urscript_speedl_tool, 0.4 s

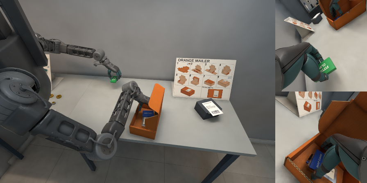R 52 693 608, 0 100 -1, 100 0 -6, 90, tips 15 -6 124, 21 99 125, 4 99 125, -12 100 122. L -202 656 918, 0 100 0, -97 0 24, 39, tips 15 -13 125, 21 -68 125, 4 -67 125, -12 -67 122. Base. Camera 1607, -2 66 75, 100 2 0

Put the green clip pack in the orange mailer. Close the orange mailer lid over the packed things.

speedl(in_tool([0.002, -0.139, -0.115, -0.12, 0.03, -0.11]), a=5) # right
rq_move(78) # right
set_thumb([0.000, 0.032, 0.000]) # right
set_index([0.000, -0.033, 0.000]) # right
set_middle([0.000, -0.031, 0.000]) # right
set_ring([0.000, -0.034, 0.000]) # right
speedl(in_tool([0.000, 0.000, 0.000, 0.00, 0.00, 0.00]), a=5) # left
rq_move(192) # left
set_thumb([0.000, 0.000, 0.000]) # left
set_index([0.000, 0.000, 0.000]) # left
set_middle([0.000, 0.000, 0.000]) # left
set_ring([0.000, 0.000, 0.000]) # left
set_base([0.000, 0.000, 0.000])
